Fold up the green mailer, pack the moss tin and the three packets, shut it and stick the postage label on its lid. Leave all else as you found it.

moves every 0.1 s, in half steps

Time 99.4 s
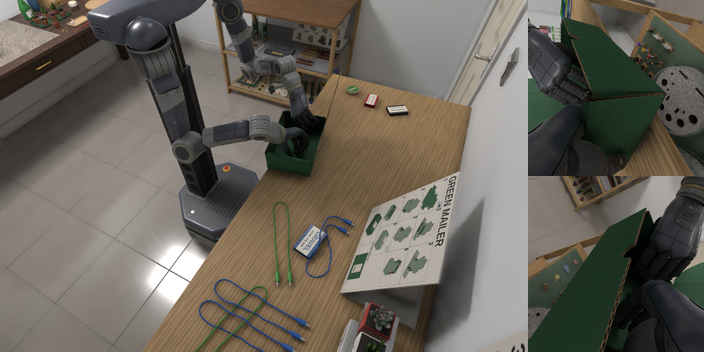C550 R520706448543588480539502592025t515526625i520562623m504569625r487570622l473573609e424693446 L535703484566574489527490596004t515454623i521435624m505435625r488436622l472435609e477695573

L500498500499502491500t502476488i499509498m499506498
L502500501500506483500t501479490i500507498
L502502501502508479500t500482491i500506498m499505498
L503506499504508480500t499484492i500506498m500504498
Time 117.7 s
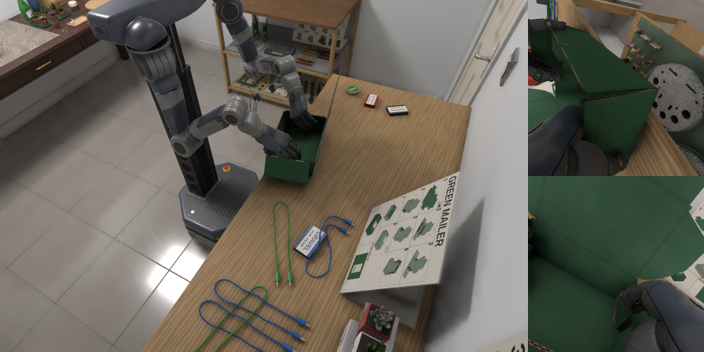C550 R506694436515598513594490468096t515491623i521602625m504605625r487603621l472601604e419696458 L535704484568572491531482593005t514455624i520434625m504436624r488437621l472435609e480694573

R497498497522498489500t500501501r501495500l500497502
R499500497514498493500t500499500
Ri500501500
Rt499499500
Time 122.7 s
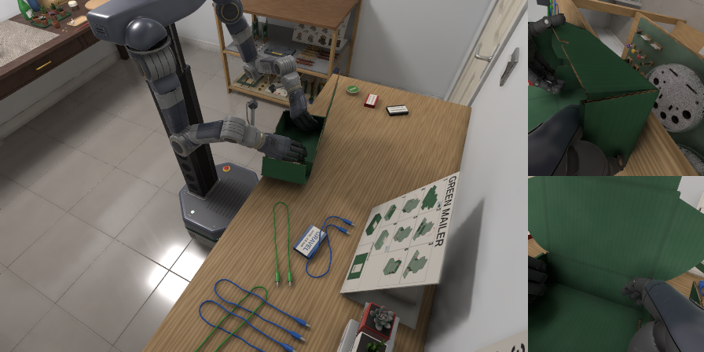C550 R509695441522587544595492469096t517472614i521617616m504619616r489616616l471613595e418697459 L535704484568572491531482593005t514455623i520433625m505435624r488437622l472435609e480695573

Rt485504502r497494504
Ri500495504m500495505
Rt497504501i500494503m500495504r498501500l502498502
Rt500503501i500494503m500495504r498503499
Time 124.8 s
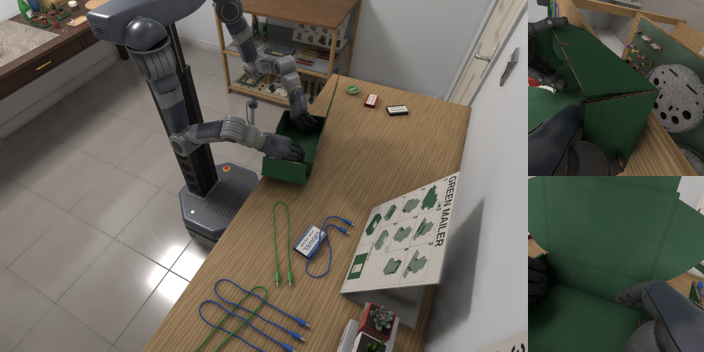C550 R509695441523587544595491469096t508476616i521603625m504610625r488614619l470611598e418697459 L535704484568572491531482593008t514456624i521431625m504434626r488437622l472435609e480695573

R497508501
R497510501 Lt500498500
R497512503
R495514502 Lr500499500
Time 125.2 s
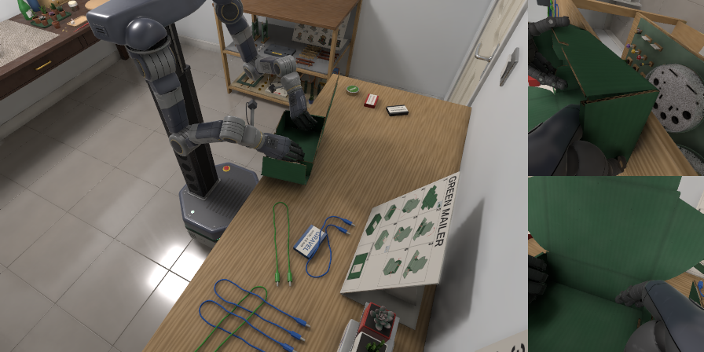C550 R508695441523587543595490469096t508476616i521603625m504610625r488615618l470611597e417697460 L535704484568572491531482593009t514456624i521431625m504434625r487437621l472435609e480694573

R495514502
hold
Lm500501500
hold
hold
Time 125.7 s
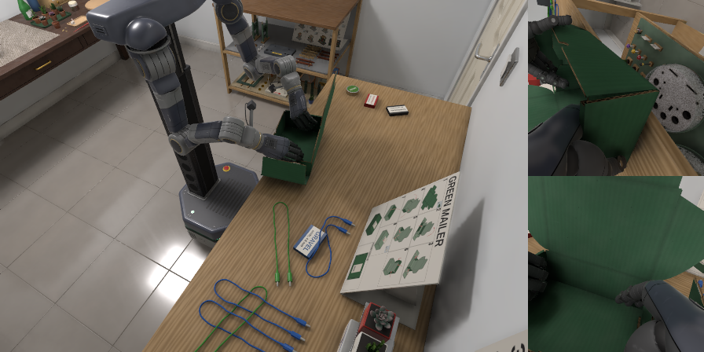C550 R508696441523587543594490469096t507476616i521603625m504610625r488615618l469612597e417697460 L535704484568572491531482593009t514456624i521431625m504434625r487436621l472435609e480694573

R499512502503500499500
R497516501501500496500
R497518501501500496500
R499518502501500496500i500505498
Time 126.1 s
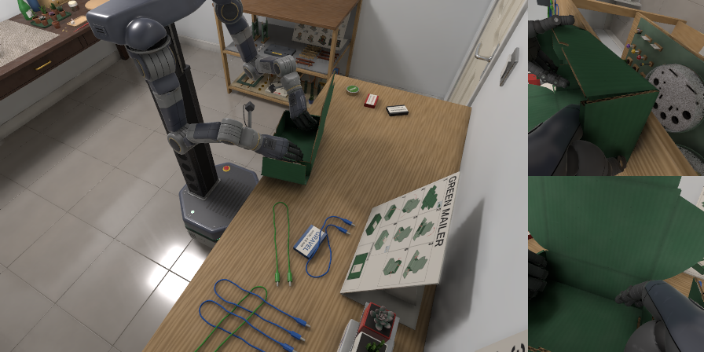C550 R508697441526587542594487469096t508476616i521603625m504610625r488616618l469612597e415698462 L535704484568572491531482593009t514456624i521431625m504434625r487436621l472435609e480694573

R499516502
Ri500504499
Ri500500501
Ri500500501
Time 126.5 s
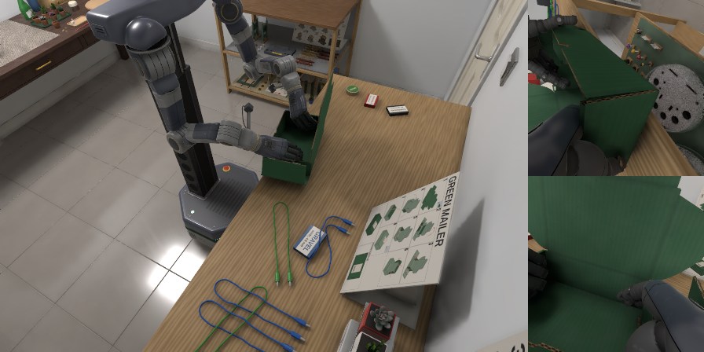C550 R508697441528587541594485469096t508476616i522608623m504610625r489616618l469612597e414698464 L535704484568572491531482593009t514456624i521431625m504434625r487436621l472435609e480694573

Ri500501500 Lt501496498i500501500
Lt501492497i500504500m500503499
Lt501488495i500506499m500504498r500501500
L499502502498502495500
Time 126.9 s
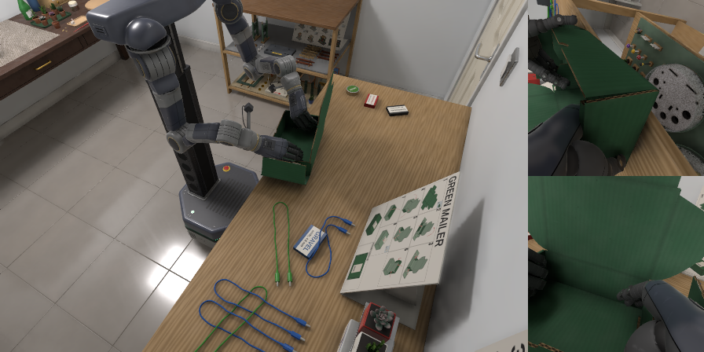C550 R508697441528587541594485469096t508476616i522608623m504610625r489616618l469612597e414698464 L535704484569572491531482593006t514455623i521433625m504435625r487436621l472435609e480694573

L500502500495502491500i500504499
L500502500494500489500t501489496r500501500
L500504500492502488500
L500508500
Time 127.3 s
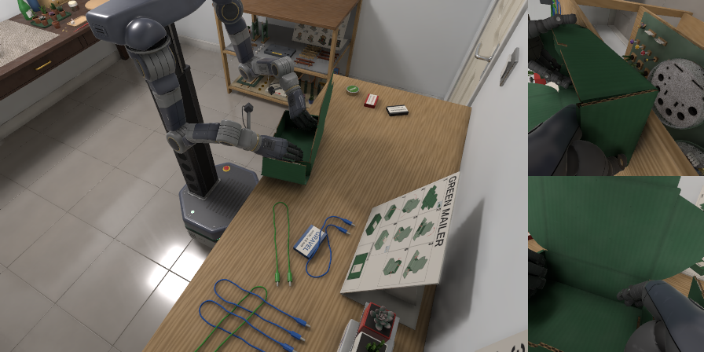C550 R507697441528587541594485469096t508476616i522608623m504610625r489616618l469612597e414698464 L535703484572569489530485594006t516455624i521434625m504435624r487437621l472435609e475696573

L500514500497504492500t499488495r500501500
L500518500499504493500t498488495
L500522500t500489496m500502500
L502526501t501489496r500502500
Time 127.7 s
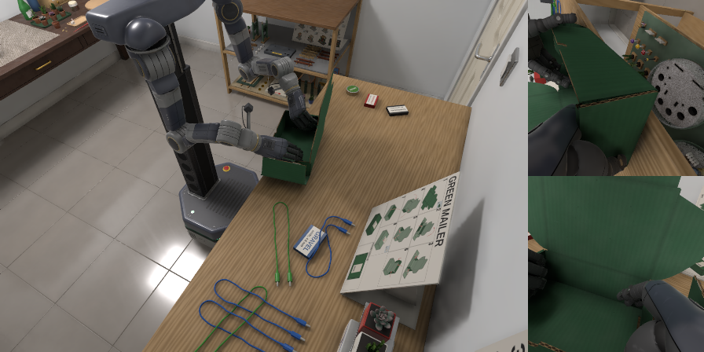C550 R507697441528587541594485469096t507476616i522608623m504610625r489616618l469612597e414698464 L535704484572569489529485595006t515455624i521434625m504435624r487437622l472435609e475696573

L502530501
L502532501
Rt497501500 L502536501
Rt495501500
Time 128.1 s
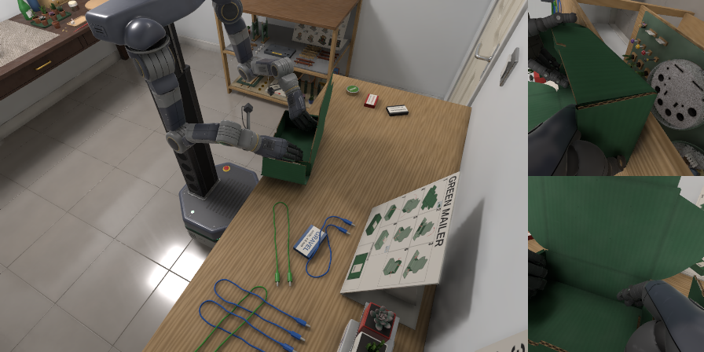C550 R507697441528587541594484469096t507476617i522608623m504610625r489616618l469612597e414698464 L535704484571570490528485595006t514456624i521434625m504435625r487437622l472435609e474696572

Rt493502500
Rt493502500
Rt495502500
Rt509507504i499498501m500496500r499490504l503491506 Lt503485494i500505499m501503499
Rt512514506i499494502m500494500r499485504l503489507 L504528500t505475488i500510497m501506498
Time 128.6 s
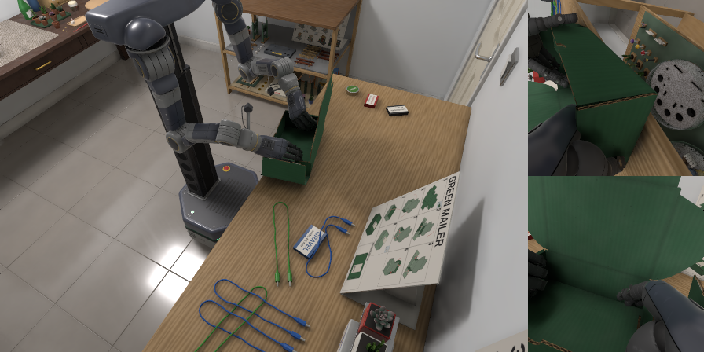C550 R507698441528587541594485469096t505478617i521608623m504609625r489615618l469611598e414698464 L535704484571570490528485595006t513456624i521434625m504435625r487437622l472435609e475696573

R502508501 L504522501t506469483i500513495m501507497r501502499e453508499
R490496509 L502518501m500507497e455508499
R476480516 L502514501i499513496r500503499
R472450517502498501500t501505502r497498500l503497502 Lr500505498
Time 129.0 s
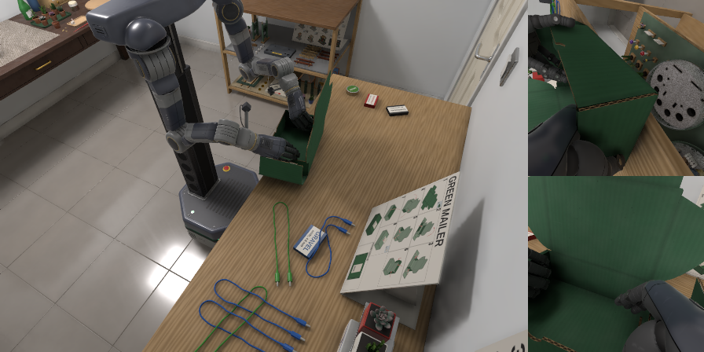C550 R505696442527586542594486469096t515489622i520600626m504604625r490601622l469602604e413698465 L535704484571569489530484594004t513454623i521434624m504435625r488437622l472435609e475696573

R472428510499496497500t500504502i500501500m500499501l503498501 Lr500505498
R482422497494488487500t500497500i501506498m500502500r498506500l502504497 L501512503i500514496
R495428485492480477500r500506500 L502512501
R502438479490474472500r500505500l500504498
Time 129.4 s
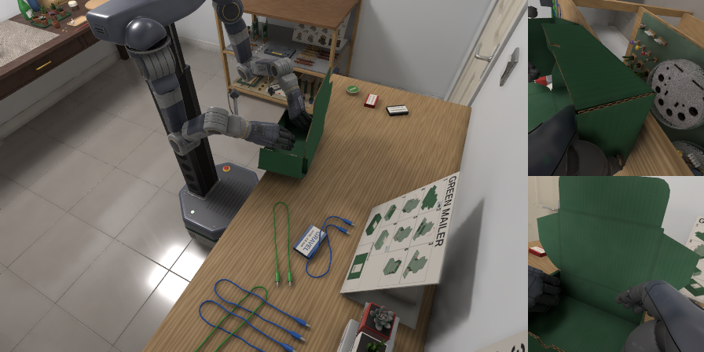C550 R501680442532585541594475478096t515489623i521604625m504605625r487606622l472603603e417697459 L535704484572568488530485594004t514454623i520434624m504435624r487438621l472435609e473696573

R504446478488472470500l500500501
R505454476487472469500e510490463
R509462473487474469500l500500501
R512470470488474470500
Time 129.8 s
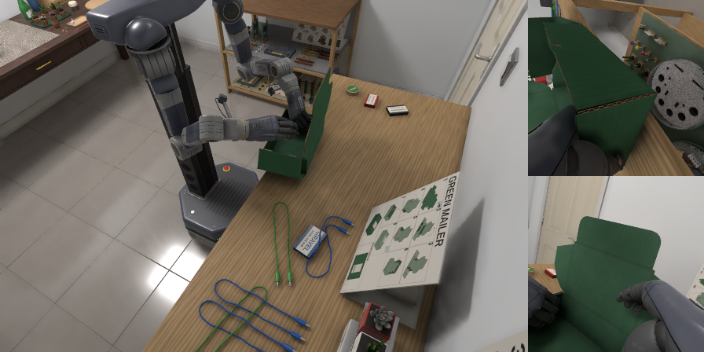C550 R503670436543581541588453501096t515488623i521606624m504606625r488607622l472603603e420695451 L535704484572568487531485594004t514454623i521434624m504435624r487437621l472435609e473696573

R514476469488472470500
R515482467488472470500
R516486465487474469500
R517488464487474469500
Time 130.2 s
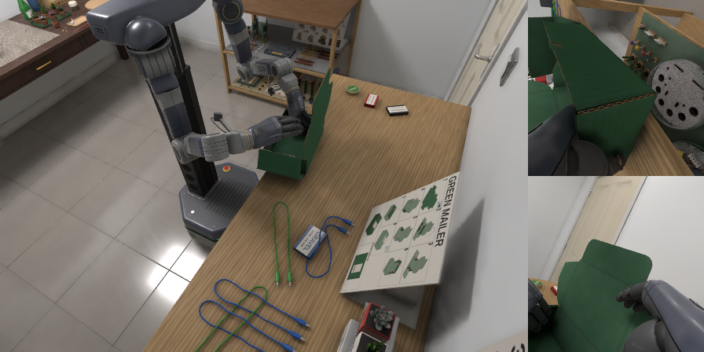C550 R507665429552574544572435523096t515488623i521606624m504606625r488607622l472603603e424691444 L535704484572568487531485594004t514454623i521434624m504435624r487437621l472435609e473696573

R516488465487474469500
R518490466487474469500
R517496468488472470500
R514514471488472470500
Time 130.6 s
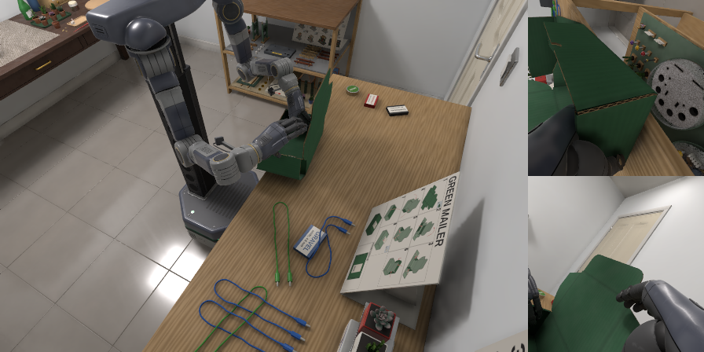C550 R511663421559565549548424543096t515488623i521606624m504606625r488607622l472603603e430686435 L535704484572568487531485594004t513454623i521434624m504435624r487437621l472435609e473696573

R510534474486474471500
R506562479486476471500
R501578486489478474500
R500554496493486484500
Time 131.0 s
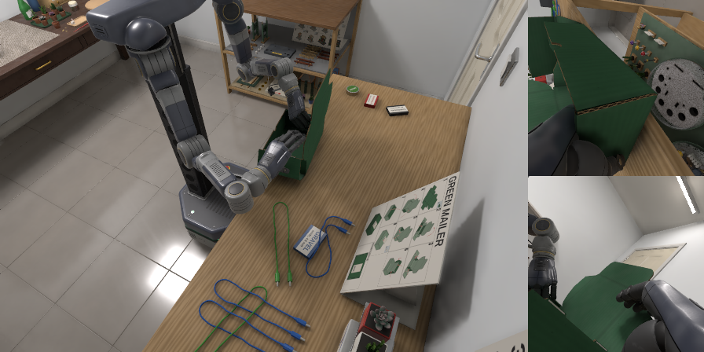C550 R512674416562556555522420556096t515488623i521606624m504606625r488607622l472603603e434681430 L535704484572568487531485594004t513454623i521434624m504435624r487437621l472435609e473696573

hold
hold
hold
R499500502
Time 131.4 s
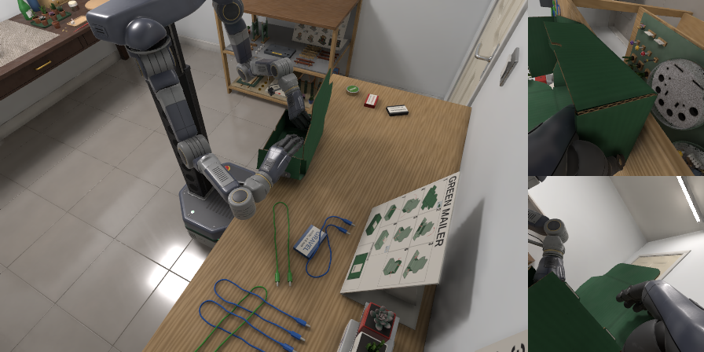C550 R512677416562555555519421558096t515488623i521606624m504606625r488607622l472603603e434681429 L535704484572568487531485594004t513454623i521434624m504435624r487437621l472435609e473696573

hold
hold
R502500501
hold
R501500503
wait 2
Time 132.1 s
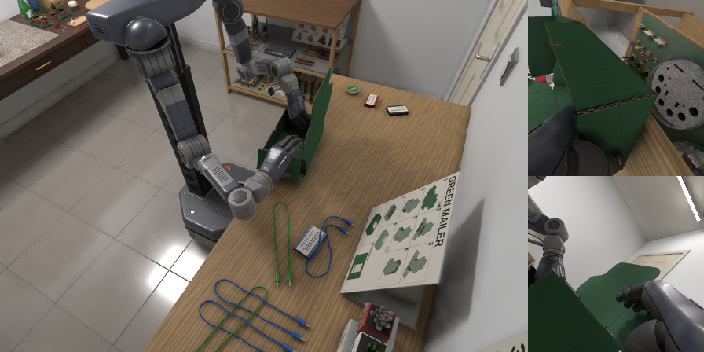C550 R512677416562555555519421558096t515488623i521606624m504606625r488607622l472603603e434681429 L535704484572568487531485594004t513454623i521434624m504435624r487437621l472435609e473696573

R489506489499506497500t500514502i500494501m500492500r500492500l500493504
R478516474500512494500t500517502i500490501m500488500r500488500l500490505
R473522470503514493500t500516501m500488500r500488500l500490505
R477522476503514493500t500511500i500487500m500488500r500488500l500489503 Lr501503499
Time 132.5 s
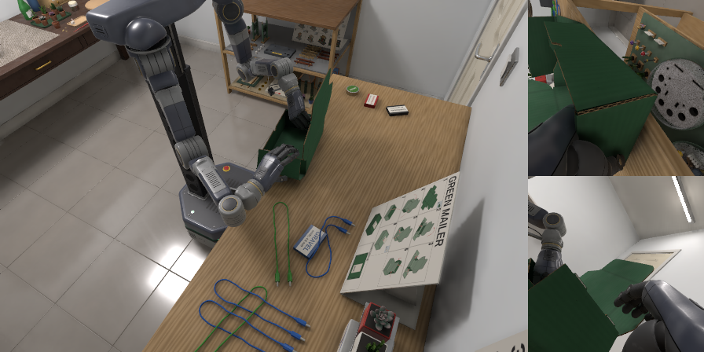C550 R508680410569552551520419555075t515505625i521596625m504594625r488594622l472592608e431682430 L535704484572568487531485594004t513454623i521434624m504435624r487437621l472435609e473696573

R484526485500510494500t500511500i500487500m500488500r500488500l500489501
R491528494500506496500t500511500i500487500m500488500r500488500
R494530500501504498500t500505500i500489500m500489500r500489500l500496500
R497530503t500503500i500495500m500495500r500495500l500496500
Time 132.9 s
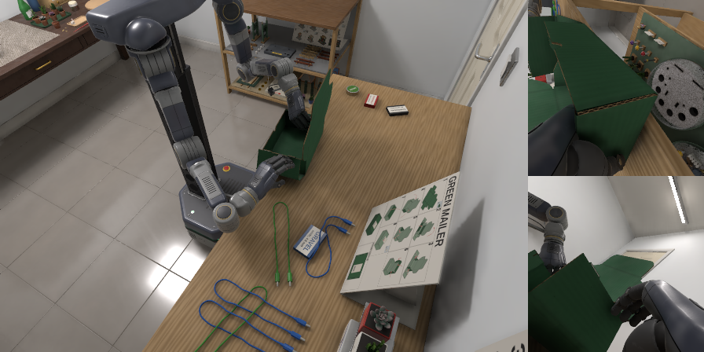C550 R506687408573549548520418554050t515515625i521579625m504579625r488580622l472582609e429684432 L535704484572568487531485594004t513454623i521434624m504435624r488437621l472435609e473696573

R499528504500502500500t500498500i500499500m500499500r500496500l500497500
R499528504t500507499i500497500m500499500
R499528504501502498500t500502500i500498500m500498500
R500526504t500507499i500496500m500497500
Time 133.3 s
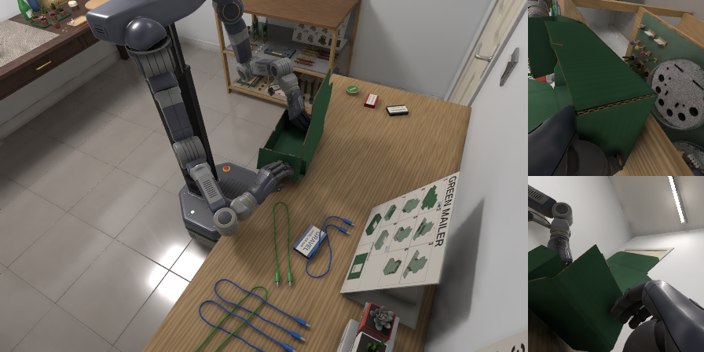C550 R506693408574548547520418553044t515518624i521577625m504578625r488577622l472579609e428685433 L535704484572568487531485594004t513454623i521434624m504435624r488437621l472435609e473696573

R500516504t500499500i500499500m500499500
hold
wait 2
Ri500501500
hold
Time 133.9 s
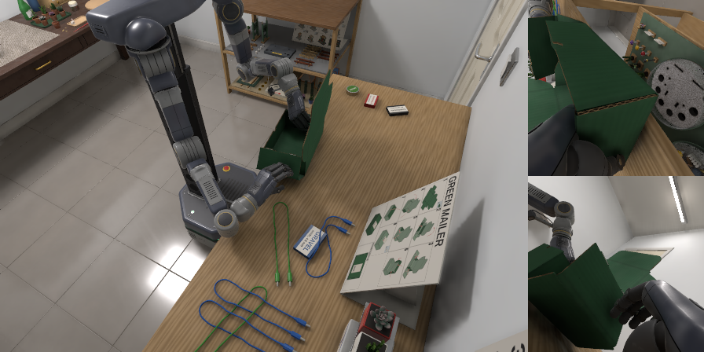C550 R506694409574548547520418553044t515518624i521576625m504577625r488577622l472579609e428685433 L535704484572568488530485594004t513454623i521434624m504435624r488437621l472435609e473696573

hold
R500498504
hold
hold
